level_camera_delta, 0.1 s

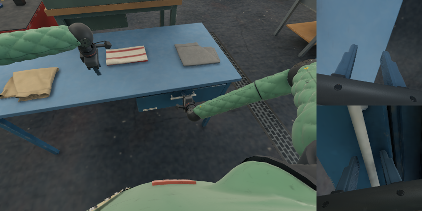R 174 821 642, -20 35 92, -7 -94 34, 36. L -304 514 578, -5 98 21, 19 22 -96, 41. Base. Head -12 55. Camera 1514, 0 82 57, 100 0 0

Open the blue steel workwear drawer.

R500501502500500500464 L500500500 B500500500
